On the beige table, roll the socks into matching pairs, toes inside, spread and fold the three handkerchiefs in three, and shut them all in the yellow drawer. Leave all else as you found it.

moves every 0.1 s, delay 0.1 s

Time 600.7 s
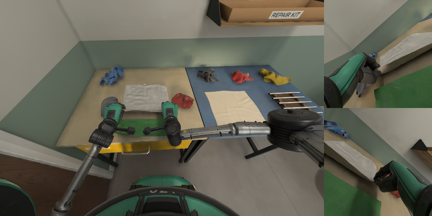C552 R506620340497583556495444583000t515549620i522555625m504555625r487550622l472552609e590567284 L447619337497583556505556417000t515451620i521442625m504447623r488448622l472446609e425598208 E500546

R500506495508500500500 L500506492509500500500
R500505496508500500500 L501505493508500500500e519499484
R500504497 L501504495505500500500e511499490
R500501498502500501500
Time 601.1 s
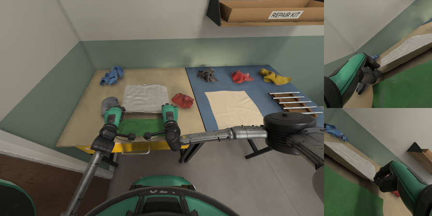C552 R506622338497577564496436577000t515549620i522555625m504555625r487550622l472552609e589570283 L447621335496577564505564424000t515451621i521442625m504447623r488448622l472446609e432598202 E500546

R500499500
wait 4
L500499500
hold
hold
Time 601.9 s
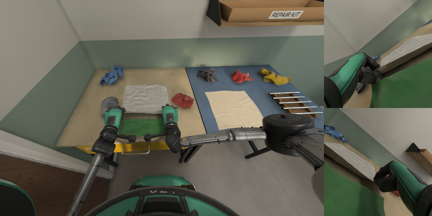C552 R506622338496576565496435576000t515549620i522555625m504555625r487550622l472552609e589570282 L447621334496575565505566425000t515451621i521442625m504447623r488448622l472446609e433598201 E500546

hold
Rt503516492i498486494 Lt503483492i499516494m501503499l500499500
Rt502505498i499492497m500497498r500503500l500503500 Lt502494498i499510497m501501501r500498500l500497500
Rt501490503i499502500m500503500r500508500l499508500 Lt500510503i499501500m500495502r500493500l500494500e496499500
Rt500485504i499505500m500505500l500508500 Lt499515504i499499500m500494502r500492500l501494500
Rt501484504i499505500m501505500r500507500l500506500 L500499499t500516503i499498499m500493501l500495500
Rt500490502m500503500l501504500 Lt500509502i500498500m500497501r500498500l500497500
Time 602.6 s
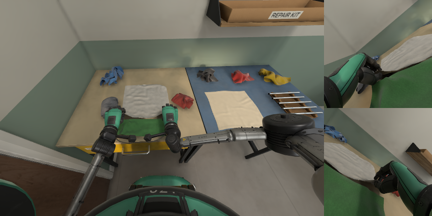C552 R506622338496576565496435576004t515539623i521558625m504558625r487557622l472560609e589570282 L447621334497575566505566425005t515462624i521442625m504442625r488441622l473440609e432598201 E500546

Rt500497501l500502500 Lt500502500
Rt500501500 Lm500501500
Rt500499500i500502500m500502500r500503500l500503500 Lt500501500i500498500m500498500r500497500l500497500
R500499500 Lt500502500
Rl500502500 L500499500i500498500m500498500r500498500
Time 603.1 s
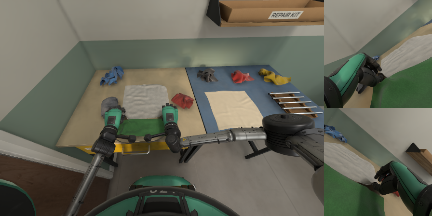C552 R506622338496576565496435576012t515533625i521561625m504560625r487561622l472563609e589570282 L447621334496575565505566425012t515467624i521440625m504440626r488439622l472438609e432598201 E500546

hold
R500499499t500497500i500503500m500503500r500503500l500503500 Lt500503500i500497500m500497500r500497500l500497500
hold
Rr500502500l500502500 L500499499r500498500
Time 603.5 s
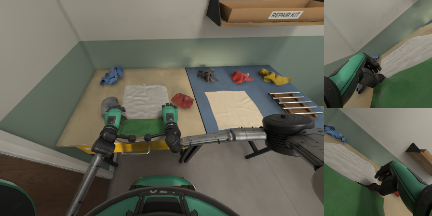C552 R506622338496576565496435576018t515530625i521563625m504563625r487564622l472566609e589570282 L447621334496575565505566425018t515470625i521437625m504436626r488436622l472434609e432598201 E500546

R500499500
R500499499t500499500i500501500m500501500r500501500l500501500 L500499498t500501500i500499500m500499500r500499500l500499500
R500498496499500500500 L500498497499500500500
R501497493498500499500t500498500i500502500m500502500r500502500l500502500 L500497493498500500500t500502500i500498500m500498500r500498500l500498500
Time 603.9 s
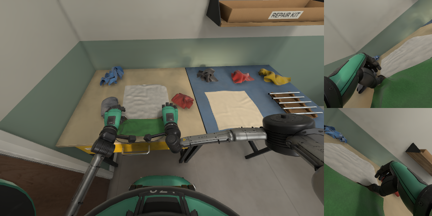C552 R506622338496576565496435576022t515529625i521565625m504565625r487566622l472568609e589570282 L448620334496576565505566425021t515471625i521435625m504435626r488434622l472432609e432598201 E500546

R501496490498500499500 L501496490497500500500
R501495490498500500500t500498500i500502500m500502500r500502500l500502500 L501495489497500500500t500502500i500498500m500498500r500498500l500498500
R500494491497500500500 L500494491497500500500
R500492495495500500500t500497500i500503500m500503500r500503500l500503500 L499492496496500500500t501503500i500497500m500497500r500497500l500497500
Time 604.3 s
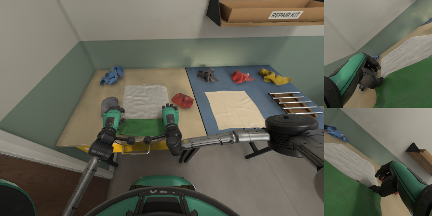C552 R507620334496578563496437578026t515527625i521567625m504567625r487568622l472570609e590570281 L448619330496578562505563422025t514473625i521433625m504432626r487432622l472430609e429596198 E500546

R500489499491500499500e505489505 L499489500492500500500
R500485503488500499500t501496500i500504500m500504500r500504500l500504500e506485507 L500484504488500499500t500504500i500496500m500496500r500496500l500496500
R499480505487500499500e506484507 L500480505487500499500t500503500
R499476506487500499500t500496500i500504500m500504500r500504500l500504500e505484507 L499476507487500499500t500504500i500496500m500497500r500496500l500496500
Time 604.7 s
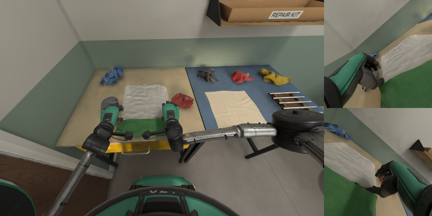C552 R507615333497585552495448585033t515523625i521571625m504571625r487572622l472573609e592566283 L448614329497585552505552415032t515477625i521429625m504429626r487428622l472427609e420595203 E500546

R500473508487500499500t500497500e504482507 L500473508487500499500m500498500
R500478507490500500500e503485506 L500477507489500500500
R500488504494500500500 L500487504494501500500
R500497500 L500497501t500501500
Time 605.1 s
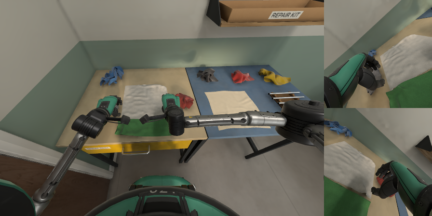C552 R506607335498593538495462592039t515520625i521574625m504574625r487575622l472576609e594560285 L448605331497592538505538408038t515480625i521426625m504426626r487425622l472424609e412595217 E500546

L500499500500500500500
hold
hold
R497500514498500500500t500499500l500501500 L500500514497500500500i500499500m500499500l500499500
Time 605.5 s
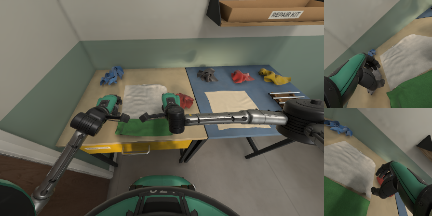C552 R506606335498593537495463593039t515520625i521574625m504574625r487575622l472576609e594559286 L448605331498593537505537407039t515480625i521426625m504426626r487425622l472424609e412595218 E500546

R495500527495500500500i500501500m500501500r500501500 L501500528494500500500t500501500r500499500
R494500535493500499500t500499500 L501500537493500499500i500499500
R495501535492499499500t500499500i500501500m500501500l500501500e488492510 L501502537493500499500t500502500i500499500m500499500r500499500l500499500
R495501533493499500500t500499500e487492510 L500501535493500499500t500501500
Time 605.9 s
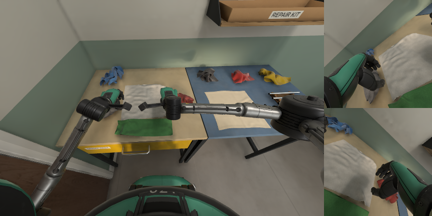C552 R505607345499595530495470595041t515519625i521575625m504575625r487576622l472577609e591558288 L448605342498595530506530405041t515481625i521425625m504425626r487425622l472423609e413596230 E500546

R495501532493500500500t500498500i500501500m500501500r500501500l500501500e486493510 L500501533493500500500t500501500i500499500m500498500r500499500l500499500
R496502531493500500500t500499500e485495509 L501502532493500500500
R496502531493500500500e484495509 L500503532493500500500m500499499
R497504531494500500500e483496508 L500504532493501499500
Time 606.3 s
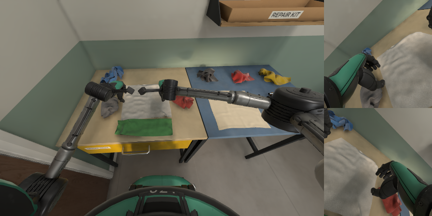C552 R503608358499598519494481598043t515518625i521576625m504576625r487576622l472578609e585555292 L448606355499598520506520402043t515482625i521424625m504424626r487424622l472422609e417596247 E500546

R497506530494500500500e481498508 L500507531494500499500
R498509529494500500500e480499507 L500510531494500500500
R498513528494500500500e478500507 L500513530494500500500
R498515528494500499500 L500515530494500500500
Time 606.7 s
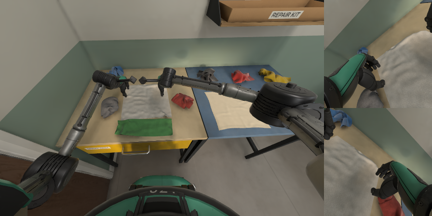C552 R502611370499600510494490599043t515518624i521576625m504576625r487576622l472578609e577554295 L447610368499600510506510401043t515482625i521424625m504424625r487424622l472422609e421592261 E500546

R498516525495500499500 L500516527495500500500
R499510516497500500500 L500510517497500500500
hold
hold
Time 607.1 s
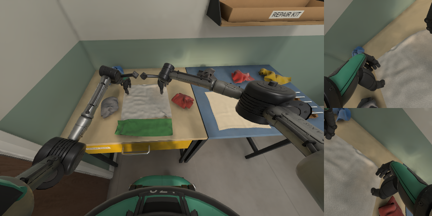C552 R501616378500600503494497600043t515518624i521576625m504576625r487576622l472578609e568554297 L447615376500600503506503400043t515482625i521424625m504424625r487424622l472422609e426587271 E500546

hold
hold
hold
R500501501 L499501501
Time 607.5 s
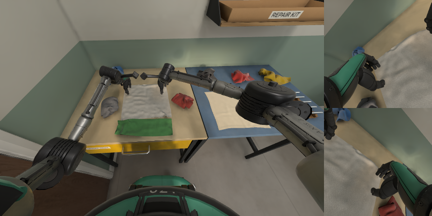C552 R501616378500600503494497600043t515518624i521576625m504576625r487576622l472578609e568554297 L447615377500600503506503400043t515482625i521424625m504424625r487424622l472422609e426587271 E500546

hold
hold
hold
R500505501 L500505501
R500510502 L499511502
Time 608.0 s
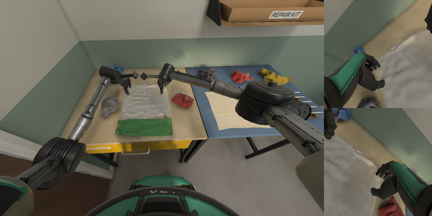C552 R501616378500600504494496600043t515518624i521576625m504576625r487576622l472578609e568555297 L447615377500600503506503400043t515482625i521424625m504424625r487424622l472422609e426587271 E500546

R500514503 L499514502
R500513503 L499513502500499500500
R500513503500499500500 L499512503
R500512502 L499512503
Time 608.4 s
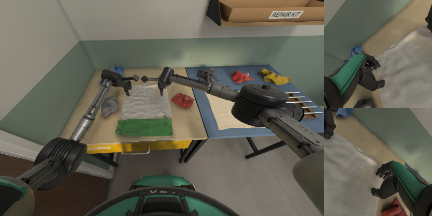C552 R501622379500600503494497600043t515518624i521576625m504576625r487576622l472578609e566557297 L446621378500600503507503400043t515482625i521424625m504424625r487424622l472422609e427588271 E500546

R500512503 L498512503
R501512503 L498512502
R500508502 L499508501
L500506500500499500500
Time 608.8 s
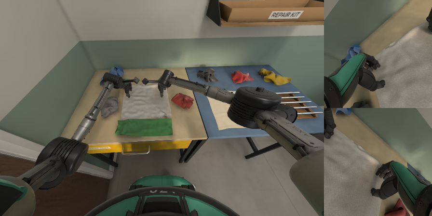C552 R501626381499600503493497600044t514517624i521576625m504576625r487576622l472578609e563559297 L446624380500600504507504400044t515483624i521424625m504424625r487424622l472422609e428588272 E500546

hold
hold
Rr500498500l500498500 Lt501499500i500501500m500502500r500501500l500501500
R501506500501500500500t501508499i500497500m500498500r500494500l500495500 L499506500501500500500t501495499i500503499m500501500r500506500l500505500
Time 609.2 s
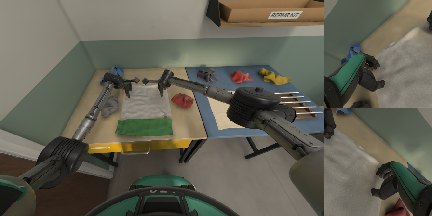C552 R501626381499600503493497600044t514517624i521576625m504576625r487576622l472578609e562559297 L446624380500600503508503400044t514483624i521424625m504424625r487424622l472422609e428588272 E500546

Rt502518497i499491499m500496499 Lt502486498i500507499m500503500
R501506500t503528493i499486497m501493498 Lt502480496i500509498m500504499l500504500
R500506501502500500500t503529491i499485496m501491498r500497500l500497500 L500505501501500501500t503474494i499512498m500506499r500502500l500502500
R500504501t502516495i500491498m500493499r500496500l500495500 L500504500t502480495i499511498m500507499r500503500l500504500
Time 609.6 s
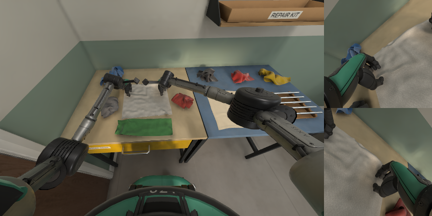C552 R501626381499600504493496600015t516538620i520565623m504570623r487571622l472573609e563559297 L446625379500600504508504400023t516468622i521433624m504428624r487429622l472427609e428588271 E500546

Rt500499502i500498501m500496501r500494500l500494500 L500503499501500500500t501487496i500509498m500507499r500504500l500505500
R500502498t499492505r500494500l500494500 Lt500495499i500506499m500506500r500506500l500506500
R500502498500500500500t499491505i500502502r500495500l500495500 L500502498501500500500t499502501i500502500r500506500l500505500
R500503498501500500500t499494503m500499501r500496500l500496500 L500502499t499504503i500501501r500505500l500505500
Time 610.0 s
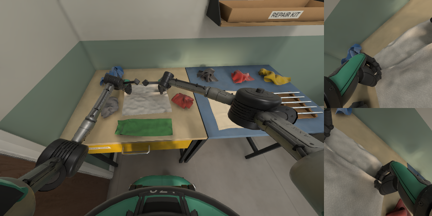C552 R501626381499600506493494600007t516541621i520561623m504565624r487564622l472566609e564559296 L446625379500600506508506400002t517455619i521440623m504435623r487435622l472433609e428588270 E500546

Rt499494502i501502501r500499500l500499500 Lt499506503m500501501r500504500l500504500
Rt499489503i501503501m500500501r500503500l500503500 L499502499500500500500t499505503i500500501l500503500
Rt499488503i501503501 Lt499504502m500501501r500503500l500503500
R501504499500500500500t499490503i500501501m500499501r500501500l500501500 L500503499500500500500
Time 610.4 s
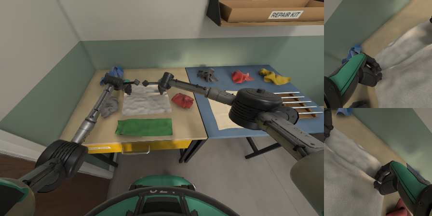C552 R501626381499600507493493599010t516539622i521563625m504564625r487564622l472566609e564559296 L446625379499600507507507401005t516459621i520441624m504436624r487440622l472438609e427589270 E500546

R501504499t500495502m500501500r500496500l500496500 L500503499500500500500i500501500r500502500l500502500
Rt500503500i500496499m500499500 Lt500501500m500502500r500502500l500502500
R500504499500500499500t501513496i499491497m500496498r500496500l501496500 L499503499500500500500t500496499i500504499m500503499
R500504499501500499500t502521491i499487495m500493497 Lt501493498i500505499m500503499
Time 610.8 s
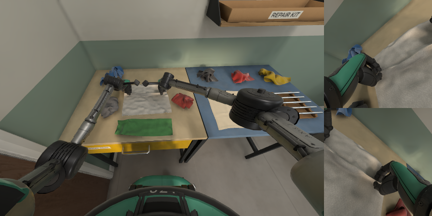C552 R501626380499600507493493599009t516539622i521561625m504564625r487561622l472563609e565559296 L446625379499600508507508401004t516459621i520442624m504438624r487442622l472440609e427589269 E500546

R500504500501500500500t502519491i499489496m500493498r500498500l500498500 L499503500501500500500t502486494i500509497m500505498
R501503499t502517492i500489496 Lt502484492i500511496m500505498r500501500l500501500
R501503500500500500500m500495499 Lt502483492i499512496m500505499
Rt503517492i500488496r500498500l500498500 L500503500t502483492r500501500l500501500
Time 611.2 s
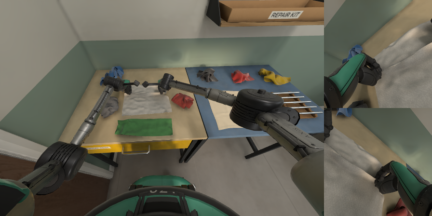C552 R501626380499600509493491599000t516545620i521559624m504559624r487559622l472561609e565560296 L446625379499600509507509401000t516455620i521443624m504443622r487443622l472441609e427590269 E500546

R500503500501500500500t502518491i499487495m500495498 L500503500500500500500t502482491i499513495m500503499r500502500l500501500
Rl500498500 Lt503481491i500515495m500504499r500502500l500502500
Ri499486495m500495498r500499500 Lr500502500l500502500
L499503499500499500500i499515494r500502500l500502500
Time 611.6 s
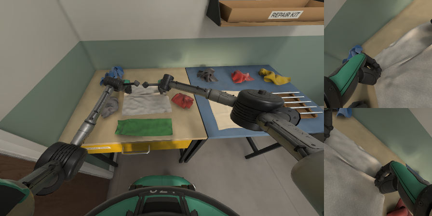C552 R501626380499599510492490599000t516545620i520559624m504558624r487557622l472559609e566560296 L446625379500599510507510401000t516451619i521443625m504444623r487445622l472443609e427590268 E500546

Lt502484492i498516493m501505498r500502500l500502500
Rt503519491r500499500l500499500 L500504500500500501500l500502500
Lm501505498r500501500
Lt503484492
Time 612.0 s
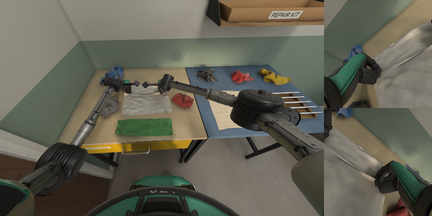C552 R501626380499599510492490599000t516545621i520559624m504558623r487556622l472558609e566560296 L446625379499599511507511401000t515451620i519443625m504445623r487447622l472445609e427590268 E500546

Ri500485495m501495499
Rr500499500
Rt503519490m501494498l500499500
Rt502520490i499484494r500499500
Rt502521490 Lr500501500
Rr500499500
Rl500499500
R500501498501500500500m500494498 L499501498500500500500
R501497495502500500500 L499497495501500500500
R501493493502500500500e511496500 L499493493502500500500
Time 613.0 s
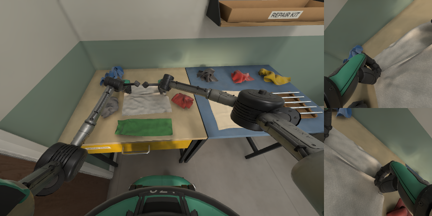C552 R501626380499599511492489599000t516545621i521559625m504557624r487554622l472556609e566560296 L446625379499599511507511401000t515450620i519443625m504445624r487448622l472446609e427590268 E500546

R501489492503500500500t502521489i499483493m500494497r500499500e511494501 L500490492503500500500
R501488492503500500500 L501488492503500500500t503485492i501517493m500504498l500501500
R501489492503500500500 L501489492503500500500
R501490493502500500500 L500489493503500500500
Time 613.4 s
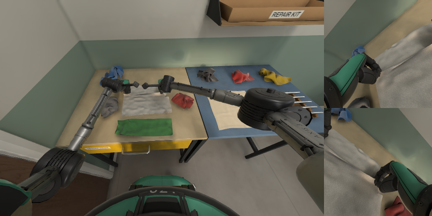C552 R501622377499599515492485599000t516546621i521559625m504556624r487553622l472556609e571559295 L446621376499599515507515401000t515449619i519443625m505447623r487449622l472446609e425592264 E500546

R501490493502500500500 L500490493503500500500
R500489492503500500500 L500489493503500500500t500511505i500502500m500498502r500503500l500503500
R501489492503500500500 L500490492503500500500t500509505i500504500m500501502r500505500l500504500
R500492494 L500492494t500507505r500500499l501500500
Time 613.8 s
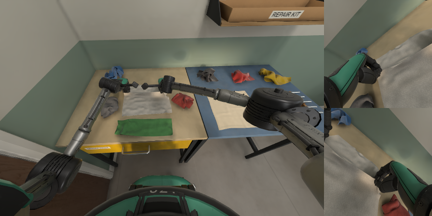C552 R502618374499598519493481598000t516546621i521559625m504556624r487553622l472556609e575558294 L446617373499598519507519402000t515450620i521443625m504447623r487449622l472447609e423593260 E500546

Li500506500m500503501
R500499500 Lt501492497i499506498m500502499r500497500l500498500
Lt502479490i498513494m500506497
Lt502478490i498513494m500506497
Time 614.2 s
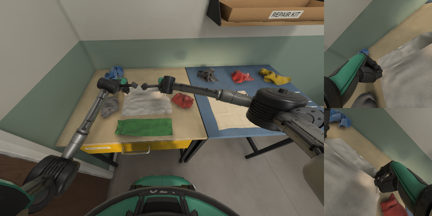C552 R502616373499598520492480598000t516546621i521559625m504556624r487553622l472556609e576558294 L446615371499598521507521402000t515457624i521447626m504448625r487449621l473448609e423593259 E500546

Lt502488496i500509497m500504499
Lt502493497i501507498m500502499
L500500503499500500500t501498499i501504499m500500499r500498500l500498500
L501500507498501500500t500504500i500500499m500498500r500497500l500496500
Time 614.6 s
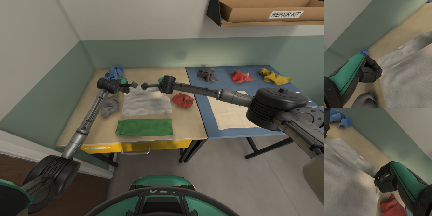C552 R502616373499598520492480598000t516546621i521559625m504556624r487553622l472556609e576557294 L446615372499598521507521402000t514454623i521447626m504449625r487449622l472448609e423593259 E500546

L501500509497501500500t500512501i501490501m500492501r500492500l500492500
L501499508497501500500t500508501i500497500m500496501r500497500l500496500
L501500507497501500500t500510500i500493500m500493500r500493500l500494500
L501500507497501500500t500504500i499499499m500497500r500497500l500497500
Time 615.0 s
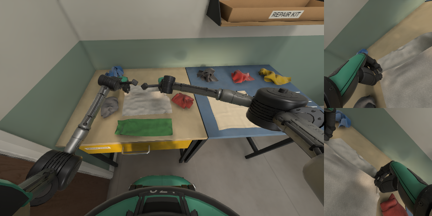C552 R502616373499598520492480598000t516546621i521559625m504556624r487553622l472556609e576557294 L446615374499599517506517402006t514463624i522441626m504443625r487443622l472441609e424592263 E500546

L501500507497501500500t501508500i499493500m500492500r500492500l500493500
L500500506497501500500t501503500i500497500m500497500r500497500l500496500
L500501505497501500500t501506500i500494500m500493500r500493500l500492500
L500501505497501500500t500502500i500498499m500497500r500497500l500497500
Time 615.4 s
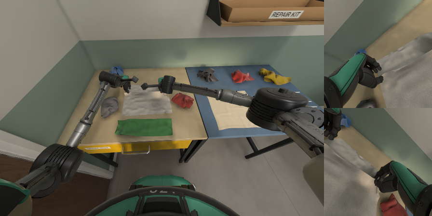C552 R502616373499598520492480598000t516546621i521559625m504556624r487553622l472556609e576558294 L447615377499599513504513401019t515470624i521436626m504437625r487437622l472435609e425590267 E500546

L500501505497501500500t500506500i500494500m500493500r500493500l500493500
L500500505497501500500t500503500i500497500m500498500r500497500l500498500
L501501504497501500500t500507500i500493500m500494500r500493500l500493500
L501501503497501500500t500503500i500497500m500497500r500498500l500497500
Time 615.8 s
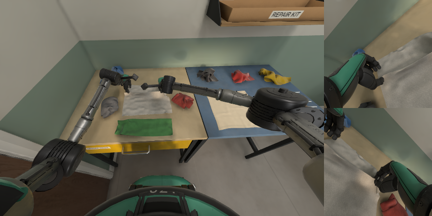C552 R502616373499598520492480598000t516546621i521559625m504556624r487553622l472556609e576558294 L447616379500600508503508400029t515475624i521431625m504431625r487430622l472429610e426588270 E500546

L500502502497500500500t500507500i500494500m500493500r500494500l500494500
L500502502497500500500
L500504502
L500507501
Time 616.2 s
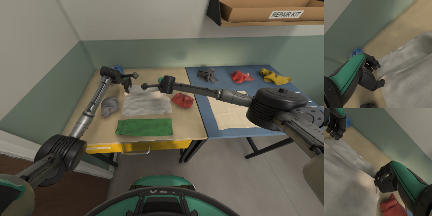C552 R502616373499598520492480598000t516546621i521559625m504556624r487553622l472556609e576558294 L447617380500600504503504400041t515481624i521425625m504425625r487425622l472423610e427586273 E500546

L500511501
L500515500499500500500
L500517500
L500515500
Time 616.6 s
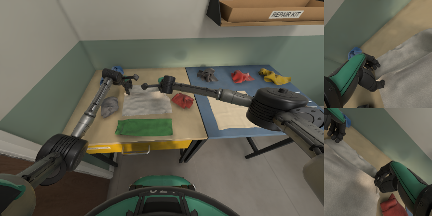C552 R502616373499598520492480598000t516546621i521559625m504556624r487553622l472556609e576558294 L447621381500600503502503400044t515483624i521424625m504424625r487423622l472422610e428586273 E500546

L500509500
L500504500
Lt500499501
hold
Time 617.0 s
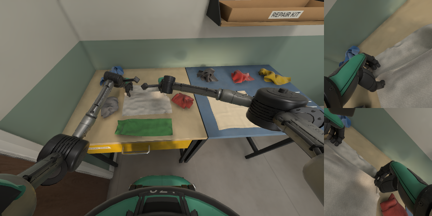C552 R502616373499598520492480598000t516546621i521559625m504556624r487553622l472556609e576558295 L447624381500600502502502400044t515483624i521424625m504424625r487423622l472422610e428586273 E500546

Lt501498501i500501500m500502500r500501500l500501500
L500504499t501493499i500504499r500506500l500506500
Lt501485497i499508499m501504499
Lt502476495i499512498m501506499r500505500l500505500
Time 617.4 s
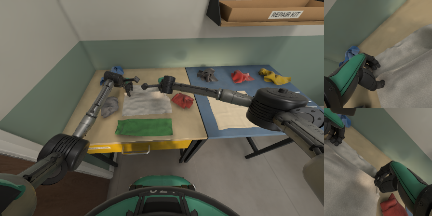C552 R502616373499598520492480598000t516546621i521559625m504556624r487553622l472556609e576558295 L447624381500600502502502400040t514481624i521427625m504425625r487427622l472425610e428586274 E500546

L499504500501500500500t503474493i499513497m500508498r500503500l500503500
Lt502483495i500510498m500507499r500504500l500504500
L500502498501500500500t500494499m500506500r500506500l500506500
Lt499505503i500500501m500503501r500506500l500506500
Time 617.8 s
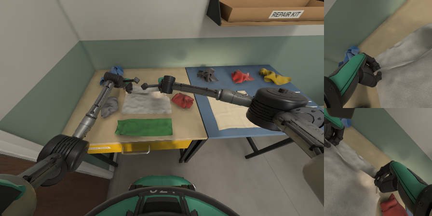C552 R502616373499598520492480598000t516546621i521559625m504556624r487553622l472556609e576558294 L447625381500600503502503400003t517455618i520441622m504434623r487432622l472431610e428587273 E500546

Lt499507503i500499501r500505500
L499501499501500500500t499509503i500497501m500499501r500501500l500501500
Lt499510503i500495502m500498501r500498500l500498500
Lt499511503i501494502m500498501r500496500l500496500
